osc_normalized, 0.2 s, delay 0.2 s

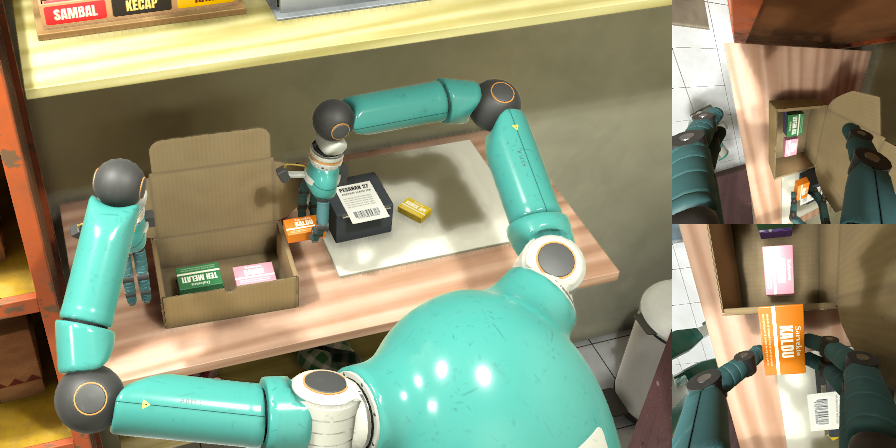R 488 -46 998, 7 13 -99, 91 -41 1, 39, tips 0 -29 145, 12 28 147, -12 28 146. L 505 306 1102, 33 -15 -93, 85 -37 37, 126, tips 0 75 145, 12 -74 147, -12 -74 147. Base. Camera -589 774 2194, 58 -47 -66, -61 -79 2

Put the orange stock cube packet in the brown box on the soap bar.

[0.078, 0.187, -0.121, -0.008, -0.002, 0.007, 0.61, 0.000, 0.000, 0.000, 0.000, 0.000, 0.000, 0.000, 0.000, 0.000, 0.000, 0.000, 0.000, 0.000, 0.000, 0.000, -1.00, 0.000, 0.000, 0.000, 0.000, 0.000, 0.000, 0.000, 0.000, 0.000, 0.000, 0.000, 0.000]
